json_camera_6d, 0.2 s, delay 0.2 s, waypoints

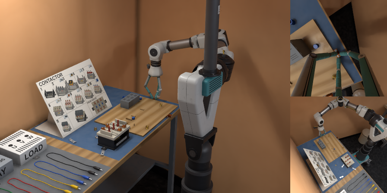R 57 5 2476, -2 91 42, 100 2 1, 10, tips 0 -11 199, 9 5 199, -11 7 199. Base. Camera 1886, 2 -91 -42
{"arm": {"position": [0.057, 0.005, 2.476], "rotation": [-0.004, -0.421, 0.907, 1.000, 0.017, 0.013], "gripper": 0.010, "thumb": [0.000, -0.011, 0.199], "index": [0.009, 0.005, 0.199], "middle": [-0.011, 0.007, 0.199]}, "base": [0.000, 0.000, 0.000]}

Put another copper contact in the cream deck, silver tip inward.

{"arm": {"position": [0.053, -0.007, 2.456], "rotation": [-0.014, -0.425, 0.905, 1.000, 0.009, 0.020], "gripper": 0.000, "thumb": [0.000, -0.007, 0.198], "index": [0.005, 0.003, 0.198], "middle": [-0.006, 0.003, 0.198]}, "base": [-0.001, 0.000, 0.000]}
